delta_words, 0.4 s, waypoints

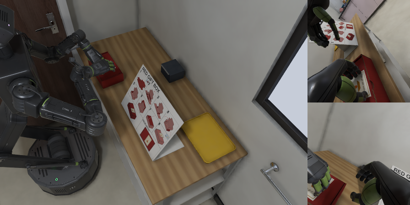R -246 996 1002, 20 86 47, 73 -45 51, 39, tips 15 20 124, 21 74 125, 4 74 126, -13 73 122, -28 76 110. L -324 1100 1122, 19 97 16, -64 0 77, 48, tips 15 -16 125, 21 -80 125, 4 -78 125, -13 -78 122, -27 -79 109. Base. Camera 1188, 2 79 61, 100 -3 0

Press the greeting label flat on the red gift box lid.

R right 4 up 20 near 8 tipnear 2 tipleft 4 open 21t500489500i500511500m500509500r500512500l501510500 L right 10 up 40 away 10 tipaway 0 open 13t500507500i500496500m500493500r500493500l499492500 B501499500
